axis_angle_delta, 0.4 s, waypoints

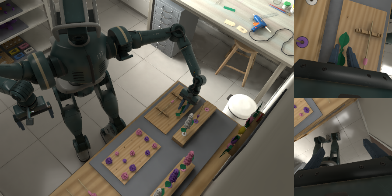R 313 -314 385, 0 0 -100, 0 -100 0, 110. L 412 431 64, 15 -49 -86, -96 -29 0, 22. Base. Camera 980 -279 1369, -46 35 -82, 51 85 8

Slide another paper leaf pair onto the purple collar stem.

right position: 0.0 0.0 0.0
left position: -0.1 0.0 -2.9; rotation: 0.18 0.16 0.97 0.1
base: 0.0 0.0 0.0
